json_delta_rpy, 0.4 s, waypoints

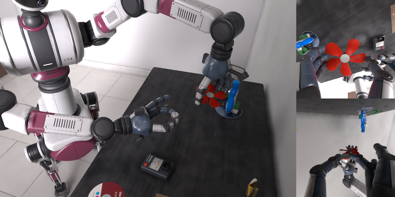R 695 331 177, 19 98 -1, -98 19 0, 16, tips 0 -19 143, 23 77 145, 0 15 146, -23 77 145. L 706 466 232, -7 0 -100, 25 -97 -1, 98, tips 0 62 145, 23 -57 146, 0 -55 147, -23 -56 146. Camera 1170 13 686, -72 34 -61, 44 90 -1

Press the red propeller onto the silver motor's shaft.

{"right": {"position": {"x": 0.1, "y": 0.1, "z": 0.0}, "rotation": {"roll": -0.1, "pitch": 0.0, "yaw": 0.0}, "grip": 0.01, "thumb": {"thumb_x": 0.0, "thumb_y": 39.0, "thumb_z": -25.5}, "index": {"index_x": 0.0, "index_y": 0.8, "index_z": 0.1}, "middle": {"middle_x": 0.0, "middle_y": -55.0, "middle_z": -53.0}, "ring": {"ring_x": 0.0, "ring_y": 0.8, "ring_z": 0.1}}, "left": {"position": {"x": -1.0, "y": -95.0, "z": 18.7}, "rotation": {"roll": -3.0, "pitch": 4.6, "yaw": -10.8}, "grip": 0.66, "thumb": {"thumb_x": 0.0, "thumb_y": -4.1, "thumb_z": 0.6}, "index": {"index_x": 0.0, "index_y": 2.3, "index_z": 0.2}, "middle": {"middle_x": 0.0, "middle_y": -0.1, "middle_z": 0.0}, "ring": {"ring_x": 0.0, "ring_y": 3.5, "ring_z": 0.3}}}
